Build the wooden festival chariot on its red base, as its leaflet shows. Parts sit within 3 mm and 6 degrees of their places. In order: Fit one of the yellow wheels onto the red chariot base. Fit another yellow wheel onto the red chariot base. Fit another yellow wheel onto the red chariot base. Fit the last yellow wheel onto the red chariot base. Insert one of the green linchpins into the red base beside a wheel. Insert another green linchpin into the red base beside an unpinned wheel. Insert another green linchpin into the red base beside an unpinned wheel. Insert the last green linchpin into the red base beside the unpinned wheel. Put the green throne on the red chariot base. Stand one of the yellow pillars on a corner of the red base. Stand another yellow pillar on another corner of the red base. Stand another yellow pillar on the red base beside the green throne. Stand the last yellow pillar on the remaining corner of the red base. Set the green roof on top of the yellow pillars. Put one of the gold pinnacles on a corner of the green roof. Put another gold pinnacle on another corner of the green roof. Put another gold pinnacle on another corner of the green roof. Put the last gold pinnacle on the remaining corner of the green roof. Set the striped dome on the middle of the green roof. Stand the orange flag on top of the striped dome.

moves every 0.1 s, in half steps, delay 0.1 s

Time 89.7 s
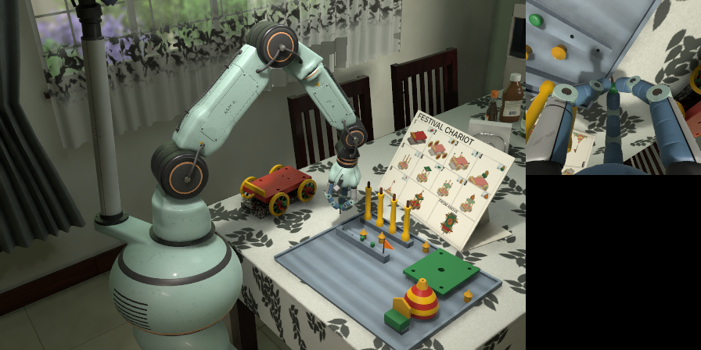C528 R545716602491599512439485578007t500488646i510505646m490506647e500587575

R483490545504500502500
R480492552
R478492553502498501500
R479492550502498501500
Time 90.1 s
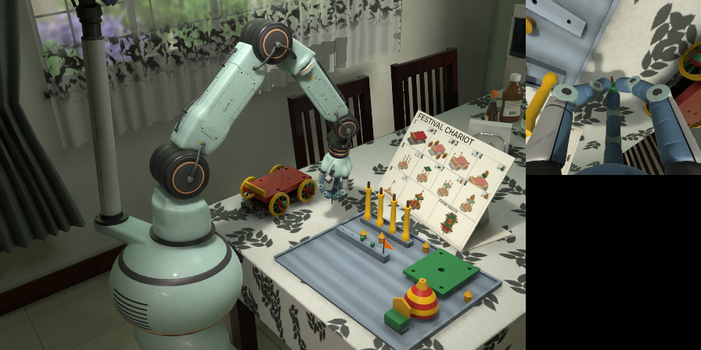C528 R541714613490599513439483578007t500488646i510505646m490506647e497587579

R481494546
R479494550502498501500i494497497m506496496
R474496561504498502500
R467496579504498502500
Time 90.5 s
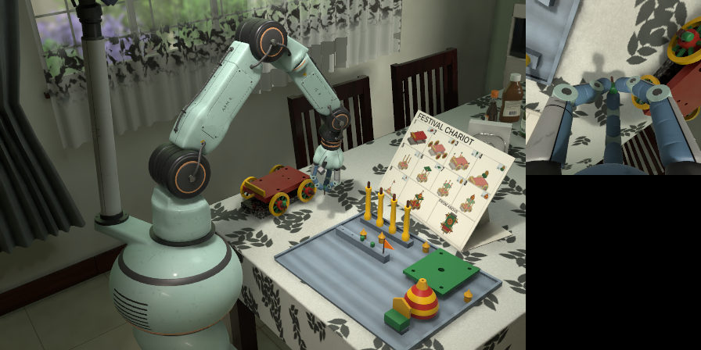C528 R536713625489598515438482577007t500488646i510505646m490506646e494587584

R465502583504498502500
R473510569
R483518547502498501500
R491524520
